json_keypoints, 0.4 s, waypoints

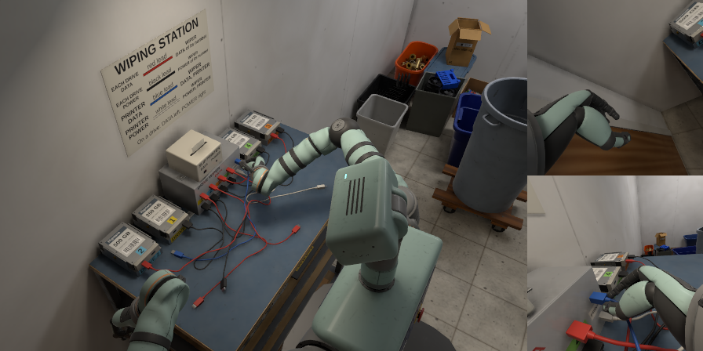R 612 -379 87, 84 -3 -55, -3 -100 0, 2, tips 13 29 104, 14 49 105, 6 37 58. L 421 313 232, -8 16 -98, -91 -42 0, 16, tips 13 -19 104, 13 -59 105, 6 -36 62. Base. Camera -31 488 1132, 38 -59 -71, -84 -54 0
{"right": {"points": [511.1, -376.0, 152.2, 611.9, -368.5, 86.6, 611.2, -390.2, 86.6], "thumb": [12.8, 28.9, 104.3], "index": [14.5, 49.1, 105.3], "middle": [5.6, 37.3, 58.3]}, "left": {"points": [430.1, 293.6, 350.5, 404.8, 305.2, 232.4, 437.4, 320.4, 232.4], "thumb": [12.6, -19.3, 104.3], "index": [12.6, -59.4, 105.3], "middle": [5.6, -36.4, 62.2]}, "base": [0.0, 0.0, 0.000]}

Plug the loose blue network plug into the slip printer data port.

{"right": {"points": [511.5, -375.9, 152.1, 612.4, -363.8, 86.4, 611.4, -394.5, 86.4], "thumb": [12.8, 22.9, 104.3], "index": [12.8, 54.7, 105.3], "middle": [5.6, 36.3, 62.0]}, "left": {"points": [430.3, 293.9, 350.3, 404.9, 305.6, 232.2, 437.6, 320.8, 232.2], "thumb": [12.7, -19.5, 104.2], "index": [12.4, -59.3, 105.3], "middle": [5.5, -36.9, 62.3]}}
